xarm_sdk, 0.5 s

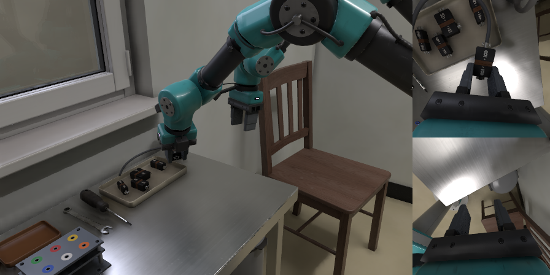R 631 0 917, 4 9 -100, 88 -47 0, 49. L 765 169 866, 27 -23 -94, -66 -75 0, 31. Camera 267 917 1313, 43 -81 -41, -89 -46 -3
right.set_servo_cartesian([631.4, 0.0, 917.1, -179.8, -5.6, 61.8])
right.set_gripper_position(444)
left.set_servo_cartesian([764.7, 168.7, 866.0, -179.8, -20.6, -41.4])
left.set_gripper_position(278)

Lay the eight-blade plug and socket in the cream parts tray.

right.set_servo_cartesian([627.8, -8.3, 916.1, -179.7, -4.6, 60.3])
left.set_servo_cartesian([797.6, 147.4, 860.3, -179.9, -23.1, -13.4])
left.set_gripper_position(0)
